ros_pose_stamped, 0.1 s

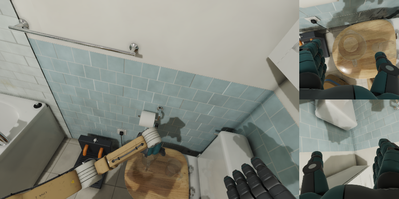R 752 -171 711, 81 21 -55, -14 98 16, 156, tips 0 -96 181, 43 93 184, 14 93 184, -14 93 184, -43 93 184. L 790 250 223, 24 15 -96, 58 -82 1, 155, tips 0 92 180, 43 -89 184, 14 -89 184, -14 -89 184, -43 -89 184. Camera 444 -1 1067, 50 49 -71, 79 -59 15
right_pose: {position: {x: 0.7518, y: -0.1705, z: 0.7105}, orientation: {x: -0.025, y: 0.879, z: 0.107, w: 0.464}}
right_gripper: {position: 0.1564}
right_thumb: {thumb_x: 0.0000, thumb_y: -0.0958, thumb_z: 0.1806}
right_index: {index_x: 0.0427, index_y: 0.0929, index_z: 0.1837}
right_middle: {middle_x: 0.0142, middle_y: 0.0929, middle_z: 0.1837}
right_ring: {ring_x: -0.0142, ring_y: 0.0929, ring_z: 0.1837}
right_little: {little_x: -0.0427, little_y: 0.0929, little_z: 0.1837}
left_pose: {position: {x: 0.7904, y: 0.2500, z: 0.2233}, orientation: {x: -0.942, y: -0.301, z: -0.141, w: 0.037}}
left_gripper: {position: 0.1553}
left_thumb: {thumb_x: 0.0000, thumb_y: 0.0922, thumb_z: 0.1803}
left_index: {index_x: 0.0427, index_y: -0.0889, index_z: 0.1835}
left_middle: {middle_x: 0.0142, middle_y: -0.0889, middle_z: 0.1835}
left_ring: {ring_x: -0.0142, ring_y: -0.0889, ring_z: 0.1835}
left_little: {little_x: -0.0427, little_y: -0.0889, little_z: 0.1835}

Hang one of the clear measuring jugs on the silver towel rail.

right_pose: {position: {x: 0.7517, y: -0.1704, z: 0.7105}, orientation: {x: -0.026, y: 0.879, z: 0.107, w: 0.464}}
right_index: {index_x: 0.0427, index_y: 0.0928, index_z: 0.1837}
right_middle: {middle_x: 0.0142, middle_y: 0.0928, middle_z: 0.1837}
right_ring: {ring_x: -0.0142, ring_y: 0.0928, ring_z: 0.1837}
right_little: {little_x: -0.0427, little_y: 0.0928, little_z: 0.1837}
left_pose: {position: {x: 0.7915, y: 0.2485, z: 0.2252}, orientation: {x: -0.939, y: -0.314, z: -0.133, w: 0.044}}
left_gripper: {position: 0.1555}
left_thumb: {thumb_x: 0.0000, thumb_y: 0.0925, thumb_z: 0.1807}
left_index: {index_x: 0.0427, index_y: -0.0897, index_z: 0.1832}
left_middle: {middle_x: 0.0142, middle_y: -0.0897, middle_z: 0.1832}
left_ring: {ring_x: -0.0142, ring_y: -0.0897, ring_z: 0.1832}
left_little: {little_x: -0.0427, little_y: -0.0897, little_z: 0.1832}
